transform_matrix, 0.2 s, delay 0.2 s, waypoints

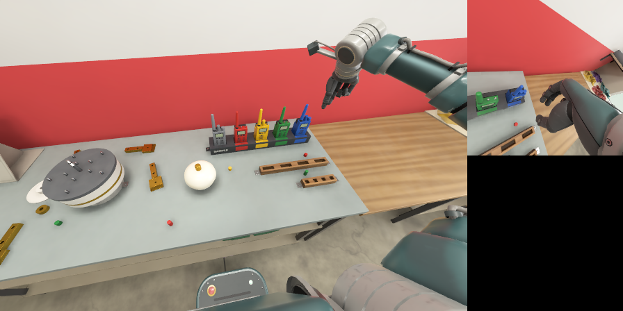R 576 -428 1067, -3 2 -100, 69 -72 -4, 27, tips 15 25 125, 23 68 126, 6 67 126, -10 40 66, -21 40 59. Base. Head -9 50. Camera 129 -18 1378, 63 -10 -77, -16 -99 0
matrix: 0.723 0.690 -0.035 0.576 0.691 -0.722 0.021 -0.428 -0.011 -0.039 -0.999 1.067; gripper: 0.027; thumb: 0.015 0.025 0.125; index: 0.023 0.068 0.126; middle: 0.006 0.067 0.126; ring: -0.010 0.040 0.066; little: -0.021 0.040 0.059
base: 0.000 0.000 0.000
head: -0.161 0.874

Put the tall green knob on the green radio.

matrix: 0.913 0.407 -0.017 0.487 0.408 -0.913 0.022 -0.395 -0.007 -0.027 -1.000 1.000; gripper: 0.028; thumb: 0.016 0.025 0.124; index: 0.024 0.067 0.126; middle: 0.007 0.067 0.126; little: -0.022 0.040 0.058
